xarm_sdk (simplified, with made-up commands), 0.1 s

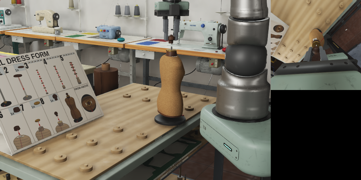R 142 -320 321, 0 -1 -100, -100 8 0, 24. Base. Camera 580 881 492, -24 -93 -27, -97 25 -1
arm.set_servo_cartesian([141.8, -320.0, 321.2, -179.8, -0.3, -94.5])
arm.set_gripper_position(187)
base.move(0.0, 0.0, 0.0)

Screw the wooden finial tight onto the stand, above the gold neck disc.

arm.set_servo_cartesian([139.5, -317.3, 320.1, -180.0, -0.1, -93.9])
arm.set_gripper_position(127)
